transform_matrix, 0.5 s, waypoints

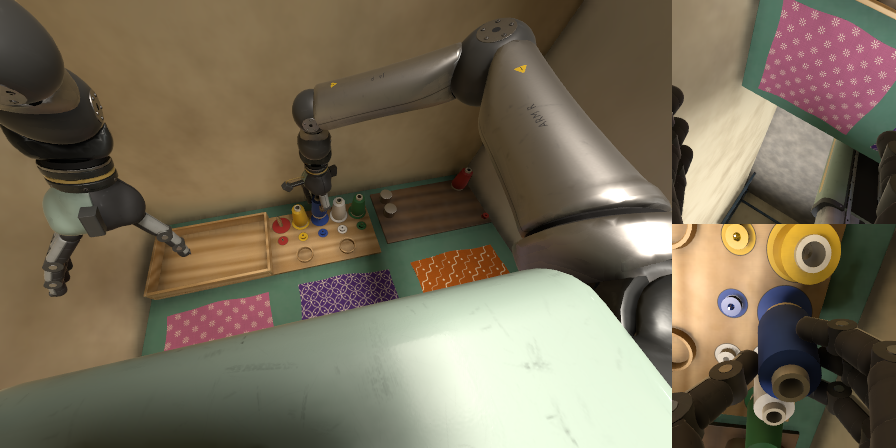R 531 -46 918, 3 2 -100, 96 28 3, 37, tips 0 -25 144, 23 17 145, 0 30 147, -23 18 145. L 314 289 1148, -31 29 -91, 25 -89 -37, 126, tips 0 76 145, 23 -74 147, 0 -74 147, -23 -74 147. Base. Head -12 60. Camera 118 -13 1490, 49 -10 -87, -21 -98 0
right matrix: -0.280 0.959 0.029 0.531 0.960 0.280 0.021 -0.046 0.012 0.033 -0.999 0.918; gripper: 0.037; thumb: 0.000 -0.025 0.144; index: 0.023 0.017 0.145; middle: 0.000 0.030 0.147; ring: -0.023 0.018 0.145
left matrix: 0.919 0.249 -0.306 0.314 0.339 -0.894 0.293 0.289 -0.201 -0.373 -0.906 1.148; gripper: 0.126; thumb: 0.000 0.076 0.145; index: 0.023 -0.074 0.147; middle: 0.000 -0.074 0.147; ring: -0.023 -0.074 0.147
base: 0.000 0.000 0.000
head: -0.209 1.046

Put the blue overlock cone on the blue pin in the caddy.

right matrix: -0.281 0.959 0.029 0.530 0.960 0.280 0.021 -0.046 0.012 0.033 -0.999 0.905; gripper: 0.022; thumb: 0.000 -0.012 0.140; index: 0.023 0.016 0.144; middle: 0.000 0.010 0.142; ring: -0.023 0.016 0.144
left matrix: 0.919 0.249 -0.306 0.314 0.339 -0.894 0.293 0.288 -0.201 -0.373 -0.906 1.148
